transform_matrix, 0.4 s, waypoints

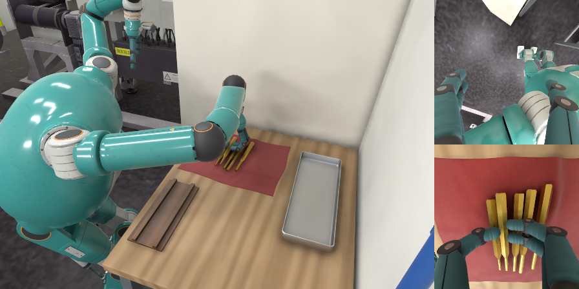R 522 -11 895, 0 0 -100, 87 -49 0, 8, tips 0 -18 130, 12 8 131, -12 8 131. L 197 328 1099, -11 -1 -99, 0 -100 1, 126, tips 0 75 145, 12 -74 147, -12 -74 147. Base. Camera 340 -891 1583, 12 79 -60, 99 -14 1
right matrix: 0.494 0.869 0.003 0.522 0.869 -0.494 -0.003 -0.011 -0.001 0.004 -1.000 0.895; gripper: 0.008; thumb: 0.000 -0.018 0.130; index: 0.012 0.008 0.131; middle: -0.012 0.008 0.131
left matrix: 0.994 -0.002 -0.107 0.197 -0.003 -1.000 -0.010 0.328 -0.107 0.010 -0.994 1.099; gripper: 0.126; thumb: 0.000 0.075 0.145; index: 0.012 -0.074 0.147; middle: -0.012 -0.074 0.147
base: 0.000 0.000 0.000

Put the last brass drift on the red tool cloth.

right matrix: 0.494 0.869 0.002 0.522 0.869 -0.494 -0.003 -0.011 -0.002 0.004 -1.000 0.895; gripper: 0.019; thumb: 0.000 -0.024 0.130; index: 0.012 0.016 0.131; middle: -0.012 0.016 0.131
